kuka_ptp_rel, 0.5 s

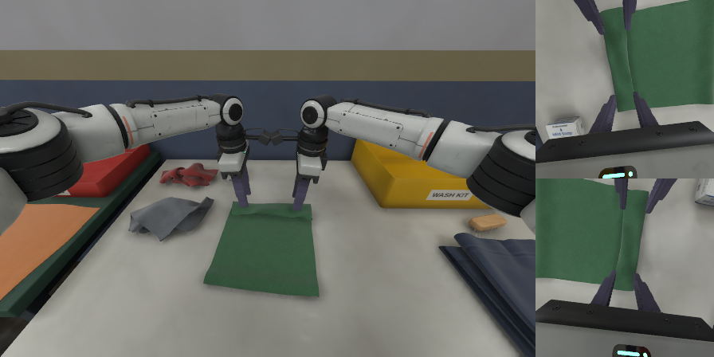R joints 96 16 -95 61 97 -84 -40, 592 -84 62, 6 9 -99, 100 -8 5, 40. L joints 101 9 -107 53 111 -79 -54, 605 67 62, 4 -9 -99, -100 8 -5, 40. Torso joints 284. Base. Head 0 36. Camera 158 0 449, 81 0 -58, 0 -100 0

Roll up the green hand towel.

R: PTP_REL {A1 -2.46, A2 -4.85, A3 0.31, A4 -11.40, A5 0.41, A6 -0.84, A7 -7.49}
R: GRIP(33.0)
L: PTP_REL {A1 -3.86, A2 -5.35, A3 0.65, A4 -12.80, A5 0.62, A6 -2.63, A7 -5.81}
L: GRIP(27.2)
